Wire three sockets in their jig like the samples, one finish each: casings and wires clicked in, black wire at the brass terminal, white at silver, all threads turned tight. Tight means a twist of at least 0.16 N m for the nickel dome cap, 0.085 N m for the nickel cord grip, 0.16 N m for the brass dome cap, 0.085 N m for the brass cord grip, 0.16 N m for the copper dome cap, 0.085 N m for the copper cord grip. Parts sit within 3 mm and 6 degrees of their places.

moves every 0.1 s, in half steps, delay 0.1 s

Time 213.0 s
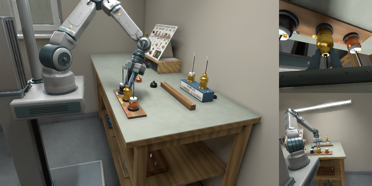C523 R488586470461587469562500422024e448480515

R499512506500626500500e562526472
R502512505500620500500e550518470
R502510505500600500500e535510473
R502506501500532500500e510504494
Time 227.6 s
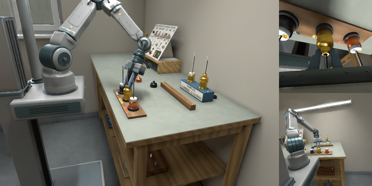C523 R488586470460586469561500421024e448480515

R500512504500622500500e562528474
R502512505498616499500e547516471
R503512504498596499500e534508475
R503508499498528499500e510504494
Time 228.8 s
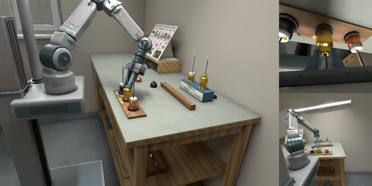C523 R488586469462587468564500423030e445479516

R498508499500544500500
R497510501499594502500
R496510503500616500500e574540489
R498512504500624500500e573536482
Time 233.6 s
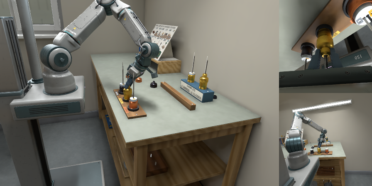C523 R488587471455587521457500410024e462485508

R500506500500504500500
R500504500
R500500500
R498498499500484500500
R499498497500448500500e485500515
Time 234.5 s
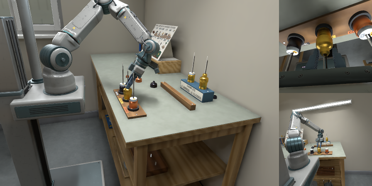C523 R488586470451586491517500402031e457484512

R502500496500384500500
R502500496500394500500
R504502497500440500483
R500506500500512500500e508510506
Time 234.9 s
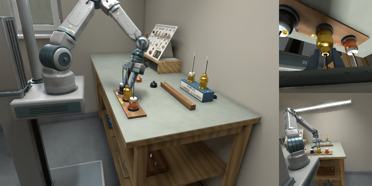C523 R488586469471587460582500442023e444478516

R499510502500572500500
R496510503500608500500
R498512504500622500500e576538484
R500512504500626500500e570534479
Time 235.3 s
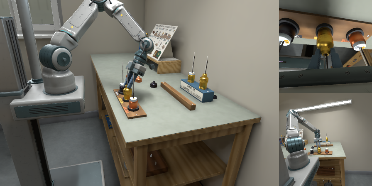C523 R488586470455587478545500411025e449481515

R500510504498624499500e557524474
R501506503500618500500e544512469
R501504503499590502500
R500504500499550502500
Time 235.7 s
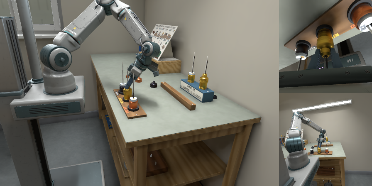C523 R488587471453587517467501405025e460485510

hold
hold
R500500500
R498494499500504500510
R498492499500504500507
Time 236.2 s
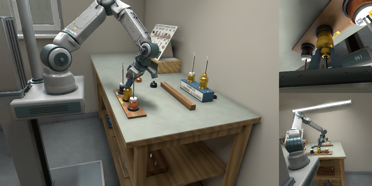C523 R488587471455587522456500410024e462485508

hold
R502498501
hold
hold
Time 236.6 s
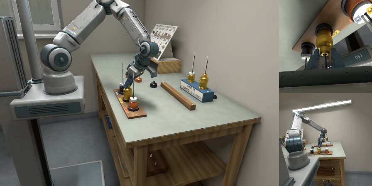C523 R488586471456587523455500411031e461485507

hold
hold
hold
R500498500500484500500
R500498500500466500500
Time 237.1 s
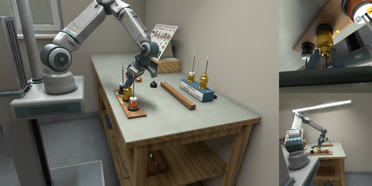C523 R488586471455587522455500411031e461485507

R500500500500452500500
R499500497500446500500e483502518
R499500497500442500500
R499500497498442499500
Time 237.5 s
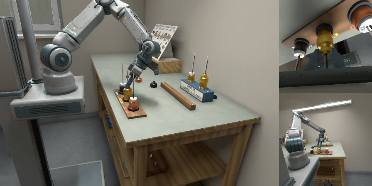C523 R488586470450587506488500401031e459484510

R499500497500448500500
R501500498500460500500
R501500498500476500500
R500500500500490500500
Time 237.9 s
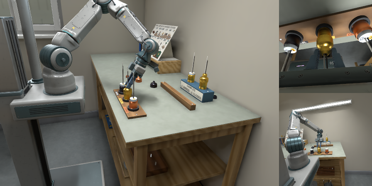C523 R488586470451587490521500402031e455483512

hold
R500500500500500500500
hold
hold
R500500500500500500497
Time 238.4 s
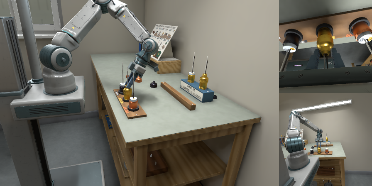C523 R488586470451587488523500403031e454483513

R500500500500500500483
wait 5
R499500502
hold
hold
R499500502500510500500
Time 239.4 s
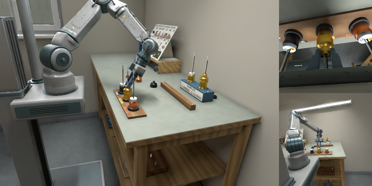C523 R488586470451587488523500403024e454483513

R499502502500518500500e510508503
R499502502500516500500
hold
hold
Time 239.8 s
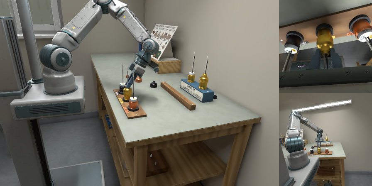C523 R488586470451587492516500401024e456484513

R499502502500514500500
R499502502500526500500
R499502502500522500500
hold
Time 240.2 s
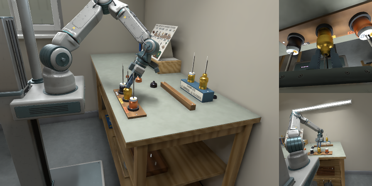C523 R488586470450587496507499400024e457484512

R499502502500504500500
hold
hold
R500500500500500500500
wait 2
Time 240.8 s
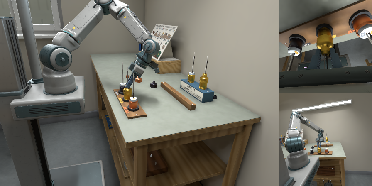C523 R488586470450587498504499400024e457484512

hold
R500500500500500500510
R500500500500502500508
hold
R498500499
hold
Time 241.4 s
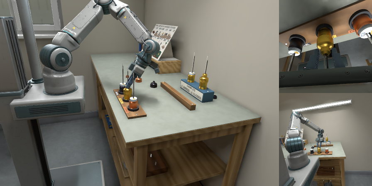C523 R488586471450587498503499400032e457484512

hold
hold
R511484501
R520466501
R524456502
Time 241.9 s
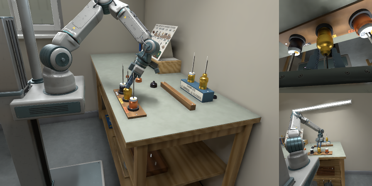C523 R488585471450587498503499400032e457484512

R522458505
R522470523
R518484543e492504516
R510498558500498500500e490510524
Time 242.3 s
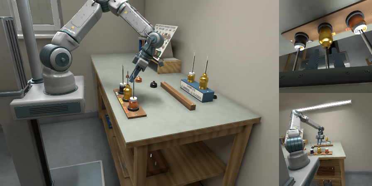C523 R493577472450587498503499400032e455482510

R505506566e486512526
R505514589502498501500e483516532
R506518612500496500536e481522540
R507522631500496500500e480526546
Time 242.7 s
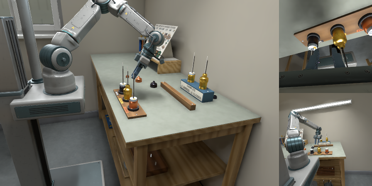C523 R496578486450587498504500400032e453484516

R506524637500496500500e484532546
R507524635502496501500e488536544
R507524635502496501500e491540543
R506522637e494544540
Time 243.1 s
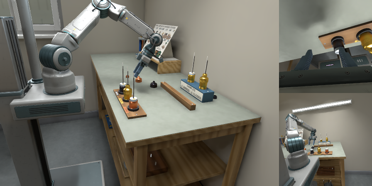C523 R498582513450586496507499400068e450490525

R506522637500498500500e498550538
R507524635500496500500e504554534
R508526629501496498500e511556531
R508534600e514554525
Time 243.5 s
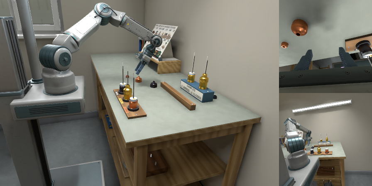C523 R500586537450586494509499400068e449500533

R505540562
R504530527502500501500
R502512508
hold
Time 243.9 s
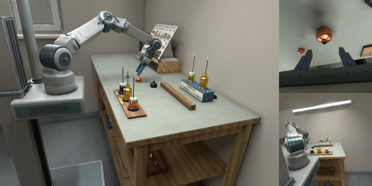C523 R501594556450586493511499401068e452510537

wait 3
R501500498
hold
R501500498
hold
hold
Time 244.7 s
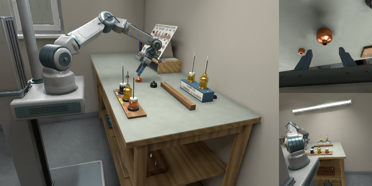C523 R502594555450586494511500401068e452510537

R504522500501500498491
R506544501
R504556500
R504550502
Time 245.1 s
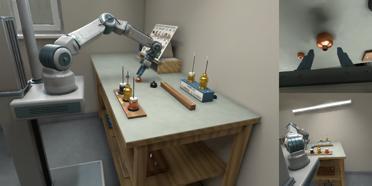C523 R502600556451587494511500401059e453512537

R502534501
R500520500
R501508498
hold
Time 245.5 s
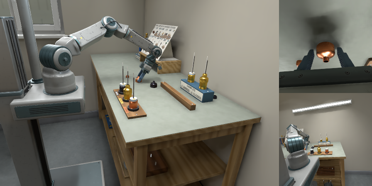C523 R503606556451587494511500401059e455516538

hold
R500500500500500500477
hold
hold
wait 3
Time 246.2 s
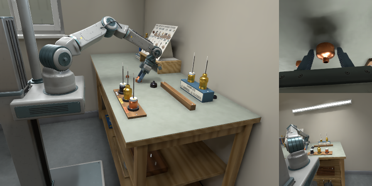C523 R503606556451587494511500401059e455516538

hold
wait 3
R500470500e493488501
R500442496e488472496
R500434479500496500500
